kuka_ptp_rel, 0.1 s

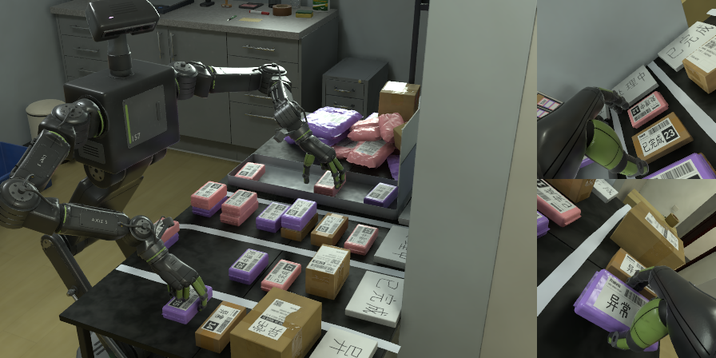R joints 68 66 -105 119 18 -46 79, 437 -253 51, 7 2 -100, 99 14 7, 65, tips 15 7 125, 24 87 125, 6 87 125, -10 43 56, -22 42 51. L joints 72 63 -80 114 42 -68 67, 518 280 182, 8 1 -100, -99 -14 -8, 84, tips 15 3 124, 24 -96 126, 7 -97 125, -10 -40 66, -21 -39 60. Torso joints 413. Base. Camera 1377 -1248 1073, -51 74 -45, 83 56 -2

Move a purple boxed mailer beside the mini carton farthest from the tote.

R: PTP_REL {A1 0.07, A2 0.13, A3 0.01, A4 -0.42, A5 0.27, A6 0.51, A7 -0.35}
R: GRIP(50.0)
L: GRIP(84.9)
